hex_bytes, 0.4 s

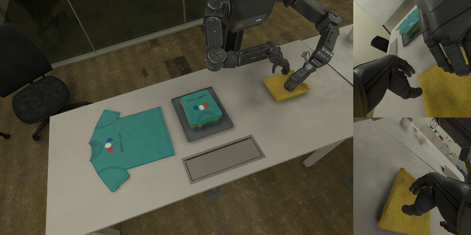R 506 901 875, -1 100 0, 100 1 5, 37, tips 13 15 105, 18 64 106, 4 64 105, -10 65 102, -23 67 92. L 537 900 760, -5 100 -2, 89 5 45, 37, tips 13 -15 104, 18 -64 105, 3 -64 105, -11 -65 102, -23 -66 92. Base. Camera 997, -8 83 55, 100 10 0

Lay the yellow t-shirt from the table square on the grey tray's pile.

7B36AE9927DD7FD8048AF8008008008008008008008008008008008008008008008466AF9A57AA7FA8038AF800800800800800800800800800800800800800800800800800800
